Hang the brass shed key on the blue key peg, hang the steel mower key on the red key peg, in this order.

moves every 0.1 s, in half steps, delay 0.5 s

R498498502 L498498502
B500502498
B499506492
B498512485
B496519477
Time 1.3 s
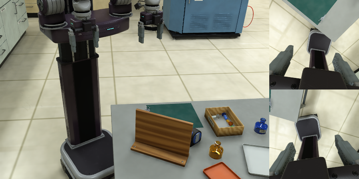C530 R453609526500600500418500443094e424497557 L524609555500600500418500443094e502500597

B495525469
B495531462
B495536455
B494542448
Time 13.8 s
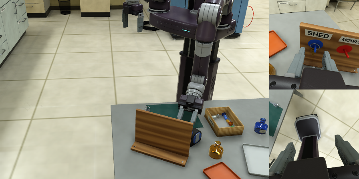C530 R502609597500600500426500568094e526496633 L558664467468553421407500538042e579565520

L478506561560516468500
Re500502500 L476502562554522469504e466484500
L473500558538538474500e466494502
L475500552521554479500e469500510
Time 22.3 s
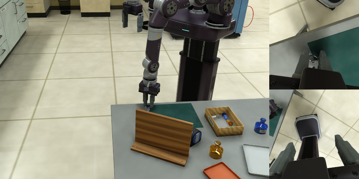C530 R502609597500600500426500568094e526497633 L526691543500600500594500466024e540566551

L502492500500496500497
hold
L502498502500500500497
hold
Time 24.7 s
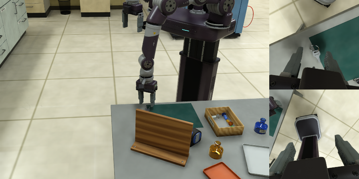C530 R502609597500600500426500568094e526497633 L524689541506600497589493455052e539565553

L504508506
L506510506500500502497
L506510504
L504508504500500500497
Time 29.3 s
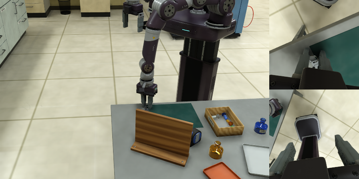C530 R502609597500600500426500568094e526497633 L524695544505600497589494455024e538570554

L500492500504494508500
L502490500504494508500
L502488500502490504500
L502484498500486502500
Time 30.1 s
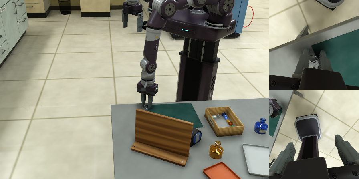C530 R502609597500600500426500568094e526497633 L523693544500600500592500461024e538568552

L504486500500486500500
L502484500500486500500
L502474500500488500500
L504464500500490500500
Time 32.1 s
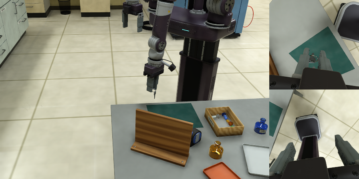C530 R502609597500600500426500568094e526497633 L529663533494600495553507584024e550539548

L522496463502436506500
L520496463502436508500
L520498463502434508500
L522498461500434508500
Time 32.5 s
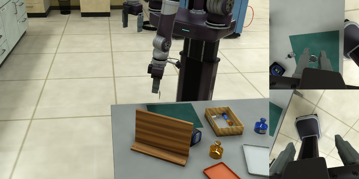C530 R502609597500600500426500568094e526497633 L533661525492600494506507600024e554537543

L522498459499436510500
L521496455493440516500
L521494449478456527500
L521494443460472536500
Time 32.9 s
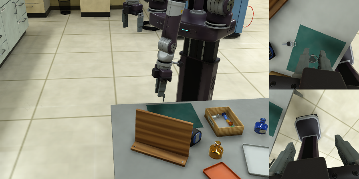C530 R502609597500600500426500568094e526497633 L537660516491599491458504590024e558537538

L518492441450484541500
L514490441446488539500
L509490443446490535500
L505490444448490533500
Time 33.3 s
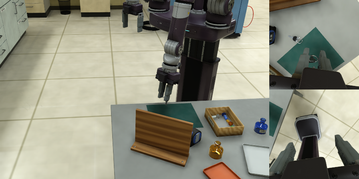C530 R502609597500600500426500568094e526497633 L541660506484597480424501565024e563537534

L503492448452486529500
L499494452455482525500
L493496454461480520500
L487500457467482514500
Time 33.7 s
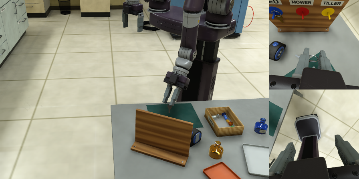C530 R502609597500600500426500568094e526497633 L544658493463575445417500556024e568546530

L486504463478490507500
L486504469490496503500
L493502482
L498500494498500500500
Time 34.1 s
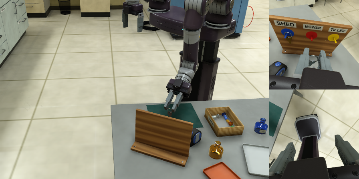C530 R502609597500600500426500568094e526497633 L543658480461543419410499543024e567562528

L500498502
hold
hold
hold
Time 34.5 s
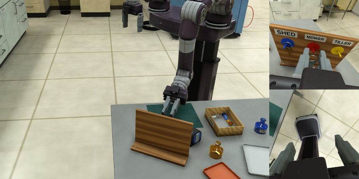C530 R502609597500600500426500568094e526497633 L541659475462537415408500540024e565568528

L495502488
L490506475
L490508473
L491506481
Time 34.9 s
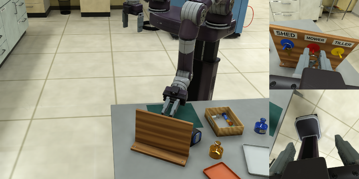C530 R502609597500600500426500568094e526497633 L541659475462536415409500540024e565569528

L493508488
L498510494
L500506498
hold
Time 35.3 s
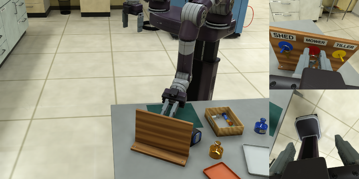C530 R502609597500600500426500568094e526497633 L539660470462536415409500540024e565571527

hold
hold
hold
L500498502500500500518
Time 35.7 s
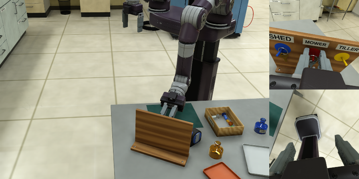C530 R502609597500600500426500568094e526497633 L538662468462536415409500541024e565573526

hold
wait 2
L502498504
L509494517
L514488533
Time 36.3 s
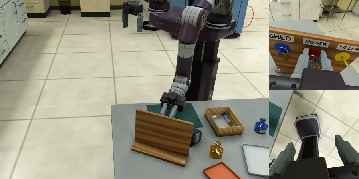C530 R502609597500600500426500568094e526497633 L538662468462536415409500541042e565573526

L521480551
L528478564
L530476568
L530478566
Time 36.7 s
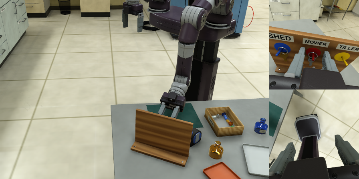C530 R502609597500600500426500568094e526497633 L538662469462536415409500541042e565572527

L523482553
L516488535
L509494517
L502496508
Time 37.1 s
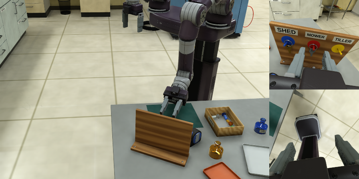C530 R502609597500600500426500568094e526497633 L543659480462537415409500541042e564568530

hold
L500498502
hold
hold
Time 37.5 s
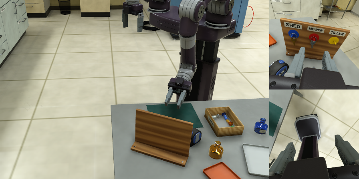C530 R502609597500600500426500568094e526497633 L548656490462537415409500541042e563566532

hold
hold
hold
hold
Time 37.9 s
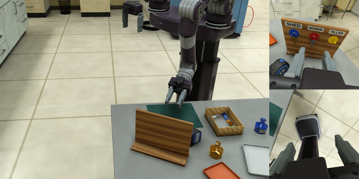C530 R502609597500600500426500568094e526497633 L548655490462536415409500541042e563566533

hold
hold
hold
hold
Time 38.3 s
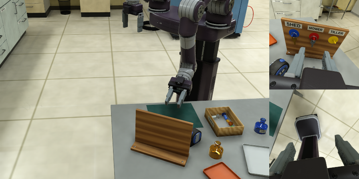C530 R502609597500600500426500568094e526497633 L548655490462536415409500541042e563566533

hold
hold
hold
hold
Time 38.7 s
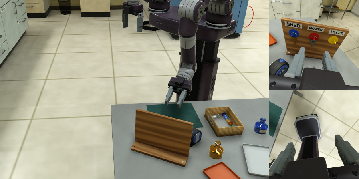C530 R502609597500600500426500568094e526497633 L548655490462536415409500541042e563566533

done
